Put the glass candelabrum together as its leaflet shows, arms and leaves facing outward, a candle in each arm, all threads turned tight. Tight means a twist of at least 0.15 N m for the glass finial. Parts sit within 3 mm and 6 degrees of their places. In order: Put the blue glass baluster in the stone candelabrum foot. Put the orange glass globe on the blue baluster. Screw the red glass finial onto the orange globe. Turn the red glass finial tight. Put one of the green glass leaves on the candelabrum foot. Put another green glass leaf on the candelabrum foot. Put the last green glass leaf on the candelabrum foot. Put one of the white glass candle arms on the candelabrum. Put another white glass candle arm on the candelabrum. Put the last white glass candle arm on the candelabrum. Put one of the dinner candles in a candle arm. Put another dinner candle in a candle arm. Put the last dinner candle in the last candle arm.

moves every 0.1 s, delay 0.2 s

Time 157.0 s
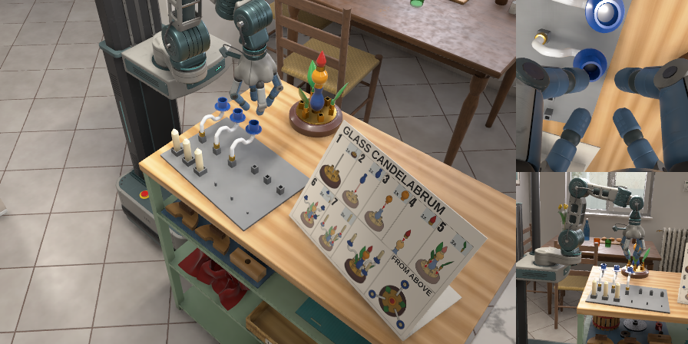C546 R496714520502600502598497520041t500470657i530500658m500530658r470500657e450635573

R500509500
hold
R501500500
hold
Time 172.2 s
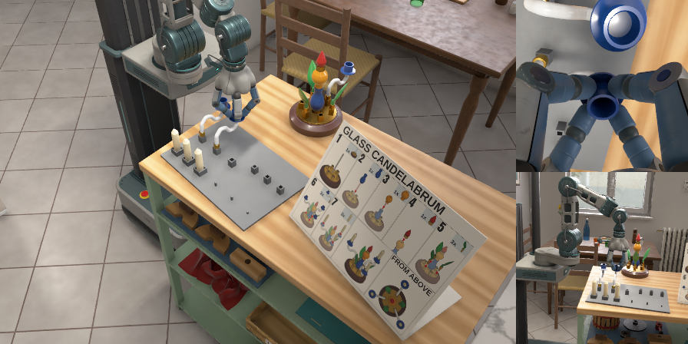C546 R482730531500600500599500512022t500479654i521500655m500521655r480500655e439634581

Rt500522487i464500475m500464475r535500476
Rt500525485i461500471m500460471r538500472
hold
R500495499t500524485m500461471
R499488499
R499480498500500500500
R500473497500502500500
R506471494500507500500
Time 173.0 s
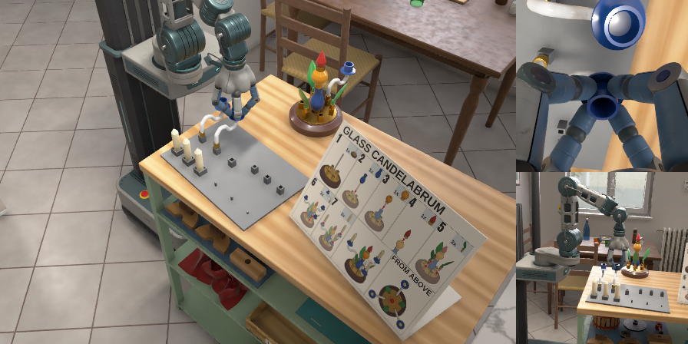C546 R482728531500600500599500512021t500480654i521500655m500520655r481500655e439634581

R517474492500515500500
R527481490500522501500
R533488489500526501500
R534492489500528500500
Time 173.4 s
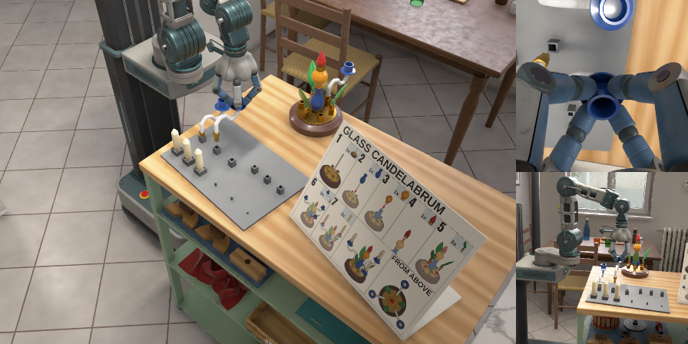C546 R485717529501600500600499500021t500480654i521500655m500520655r481500655e440634582

R535494489500529500500
R536496489500529500500
R536497490499528500500
R536497491499528499500
